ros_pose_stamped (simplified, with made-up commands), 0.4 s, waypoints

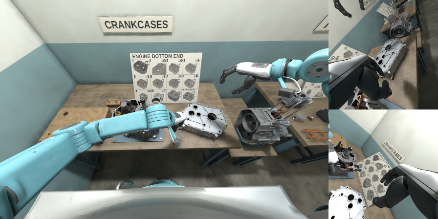R 473 -277 353, 22 19 -96, 74 60 29, 48, tips 15 15 125, 21 78 125, 4 78 126. L 376 -69 174, 0 0 -100, -71 70 0, 9, tips 17 -30 107, 18 -64 108, 7 -43 74. Base. Camera 124 -2 654, 61 -1 -79, -2 -100 0
right_pose: {position: {x: 0.4727, y: -0.2772, z: 0.3531}, orientation: {x: 0.425, y: 0.893, z: 0.134, w: 0.060}}
right_gripper: {position: 0.0478}
right_thumb: {thumb_x: 0.0148, thumb_y: 0.0154, thumb_z: 0.1245}
right_index: {index_x: 0.0209, index_y: 0.0780, index_z: 0.1254}
right_middle: {middle_x: 0.0041, middle_y: 0.0784, middle_z: 0.1255}
left_pose: {position: {x: 0.3760, y: -0.0691, z: 0.1736}, orientation: {x: 0.386, y: -0.923, z: 0.001, w: 0.000}}
left_gripper: {position: 0.0086}
left_thumb: {thumb_x: 0.0173, thumb_y: -0.0301, thumb_z: 0.1067}
left_index: {index_x: 0.0177, index_y: -0.0640, index_z: 0.1082}
left_middle: {middle_x: 0.0066, middle_y: -0.0433, middle_z: 0.0738}
base: {forward: 0.0000, left: 0.0000, turn_left: 0.000}

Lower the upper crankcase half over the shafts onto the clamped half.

right_pose: {position: {x: 0.4809, y: -0.3199, z: 0.2898}, orientation: {x: 0.583, y: 0.803, z: 0.117, w: -0.037}}
right_gripper: {position: 0.0460}
right_thumb: {thumb_x: 0.0148, thumb_y: 0.0164, thumb_z: 0.1245}
right_index: {index_x: 0.0209, index_y: 0.0770, index_z: 0.1254}
right_middle: {middle_x: 0.0041, middle_y: 0.0774, middle_z: 0.1255}
left_pose: {position: {x: 0.4135, y: -0.0837, z: 0.1620}, orientation: {x: 0.557, y: -0.829, z: 0.049, w: 0.031}}
left_gripper: {position: 0.0273}
left_thumb: {thumb_x: 0.0157, thumb_y: -0.0168, thumb_z: 0.1067}
left_index: {index_x: 0.0157, index_y: -0.0765, index_z: 0.1075}
left_middle: {middle_x: 0.0066, middle_y: -0.0433, middle_z: 0.0739}
base: {forward: 0.0000, left: 0.0001, turn_left: 0.000}
